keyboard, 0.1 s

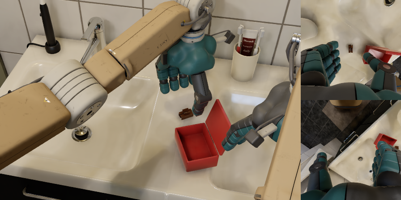R 230 593 414, 0 100 0, -54 0 84, 156, tips 0 -96 181, 43 93 184, 14 93 184, -14 93 184, -43 93 184. L 92 729 732, 2 100 -3, 39 -4 -92, 78, tips 0 55 180, 43 -49 184, 14 -49 184, -14 -49 184, -43 -49 184. Camera 1666, 0 72 70, 100 1 0

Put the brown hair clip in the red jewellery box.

L> f3 x8 index 0 2 0 middle 0 2 0 ring 0 2 0 little 0 2 0
